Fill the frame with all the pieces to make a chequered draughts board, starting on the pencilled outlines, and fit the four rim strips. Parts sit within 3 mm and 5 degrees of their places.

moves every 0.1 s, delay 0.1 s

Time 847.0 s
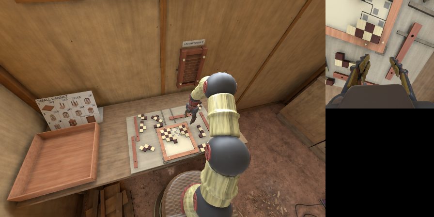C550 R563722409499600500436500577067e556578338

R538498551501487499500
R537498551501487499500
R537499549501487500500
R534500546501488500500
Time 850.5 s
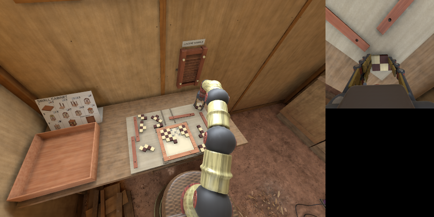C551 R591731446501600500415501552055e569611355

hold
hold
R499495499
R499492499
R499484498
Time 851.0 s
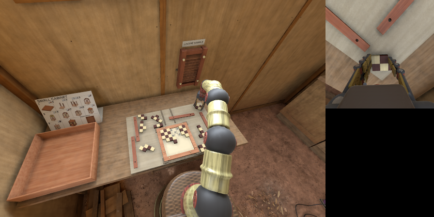C551 R591731446501600500415501552054e569610355

R498477497501501500500
R497473496501505500500
R494475492500510500500
R488481487499519500500
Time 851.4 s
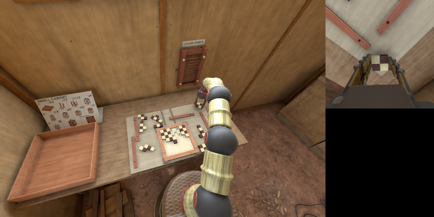C551 R590723445501600501417500556054e568602353

R483488483499528500500
R479495478499536500500
R477497476500540500500
R475498474500542500500
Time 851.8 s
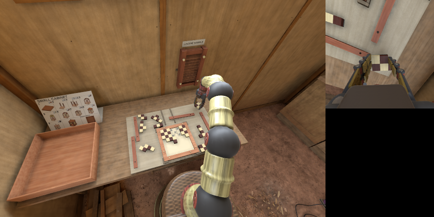C551 R583719438501600500448500586054e564593348

R475497474500543500500
R475498474500544501500
R475498474500544501500
R475498474499543500500
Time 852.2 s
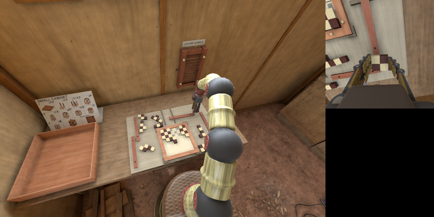C550 R573719428500600501507499600054e559584343

R476498474499543500500
R475498475499543500500
R475499474500544501500
R475498474500544501500
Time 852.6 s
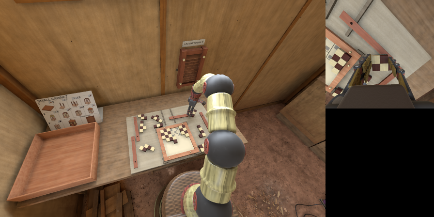C550 R563719418501600500564499577054e554578339

R476498474500544500500
R476497475499543500500
R475498474499543500500
R476498474500544501500
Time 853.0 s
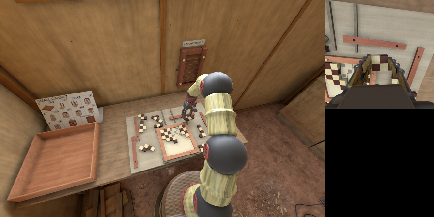C550 R553719408501600500597499525054e548572334

R476499474500544501500
R476498475500543501500
R476498475499543500500
R476499474499544500500
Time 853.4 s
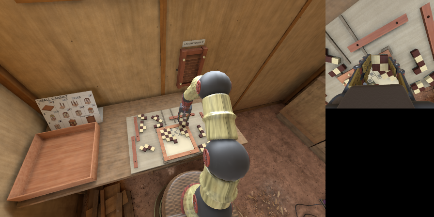C550 R543719398500600501593500464054e543568329

R476499475500544501500
R477499475500542501500
R479500476500539501500
R482503481500533500500
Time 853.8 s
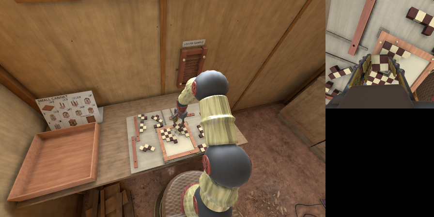C550 R533719388500600501555500417054e538565324

R487506486499525500500
R493507491499515501500
R497507495500507501500
R500504498500503501500
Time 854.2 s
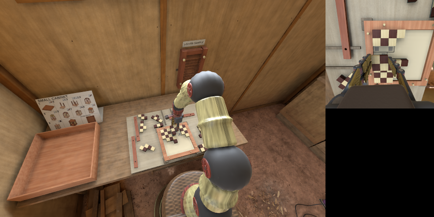C550 R528722383500600500527500404054e536566325

R501501499500501500500
R501499499
hold
hold
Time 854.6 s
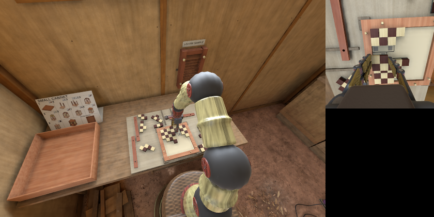C550 R528723383500600500526500403054e536566325

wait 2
R501498500
R502498500
R503499500
R502499500
hold
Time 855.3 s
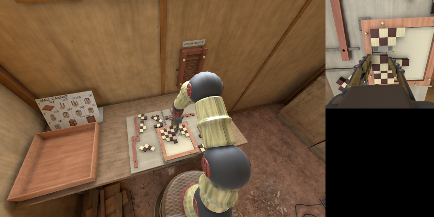C550 R528723383500600500526500403054e536566325

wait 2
R501499499
R501501499501500500500
R501503499
R501504499
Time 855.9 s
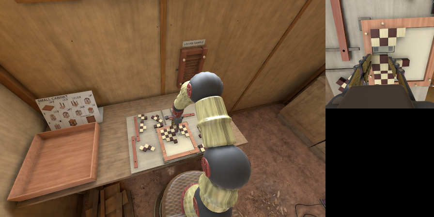C550 R528724383500600501526501403054e536567325

R501504498
R501504498
R501504498
R501504498
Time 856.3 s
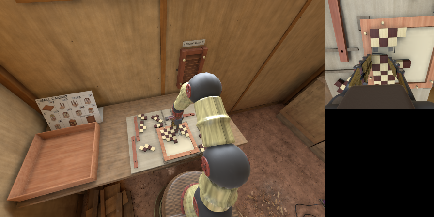C550 R528726383500600501526501403054e536568327

R500503499
R499503499
R500503499
R501502499
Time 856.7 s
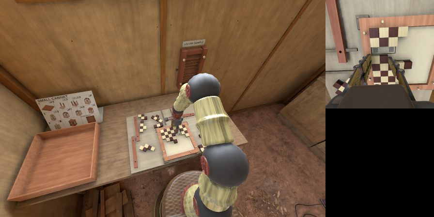C550 R528729383500600501526501403054e535570328

R501500499
hold
hold
hold
R501499499500500500510
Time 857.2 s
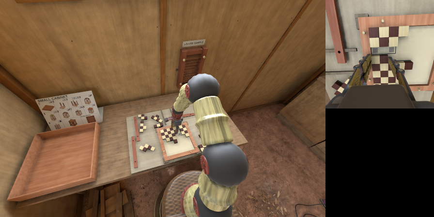C550 R528729383500600501526501403054e535570328

R501499499500500500507
hold
hold
hold
hold
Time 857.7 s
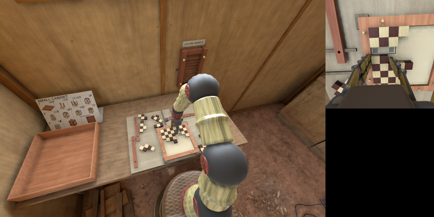C550 R528729383500600501526500403062e535570328

hold
R501496500
R500493500
R500488500500499500500
R498485499500497500500
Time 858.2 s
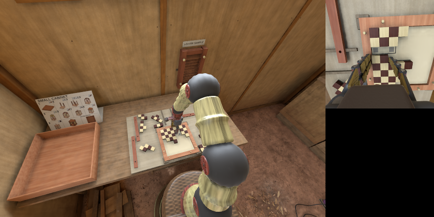C550 R528727383501600501526500404062e535569327

R493485502500490500500
R486490505500482500506
R479495508500472500500
R473498509500464500518
